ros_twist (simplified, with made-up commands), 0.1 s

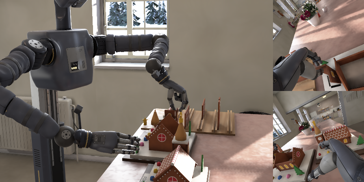R 533 -234 1024, 13 89 -44, 98 -4 20, 96, tips 15 -12 123, 21 106 124, 4 106 125, -13 107 122, -28 104 102. L 564 158 1057, 5 -4 -100, -91 -41 -3, 14, tips 15 -32 125, 24 -61 126, 7 -61 125, -10 -41 61, -22 -40 56. Base. Camera 1211 -1238 1480, -51 83 -22, 85 52 -2

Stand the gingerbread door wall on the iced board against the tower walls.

right_twist: {linear: {x: 0.000, y: 0.000, z: 0.000}, angular: {x: 0.00, y: 0.00, z: 0.00}}
right_gripper: {position: 0.096}
right_thumb: {thumb_x: 0.000, thumb_y: 0.000, thumb_z: 0.000}
right_index: {index_x: 0.000, index_y: 0.000, index_z: 0.000}
right_middle: {middle_x: 0.000, middle_y: 0.000, middle_z: 0.000}
right_ring: {ring_x: 0.000, ring_y: 0.000, ring_z: 0.000}
right_little: {little_x: 0.000, little_y: 0.000, little_z: 0.000}
left_twist: {linear: {x: 0.004, y: 0.015, z: 0.082}, angular: {x: 0.00, y: 0.00, z: 0.00}}
left_gripper: {position: 0.025}
left_thumb: {thumb_x: 0.000, thumb_y: 0.000, thumb_z: 0.000}
left_index: {index_x: 0.000, index_y: 0.000, index_z: 0.000}
left_middle: {middle_x: 0.000, middle_y: 0.000, middle_z: 0.000}
left_ring: {ring_x: 0.000, ring_y: 0.000, ring_z: 0.000}
left_little: {little_x: 0.000, little_y: 0.000, little_z: 0.000}
cmd_vel: {linear: {x: 0.000, y: 0.000}, angular: {z: 0.00}}
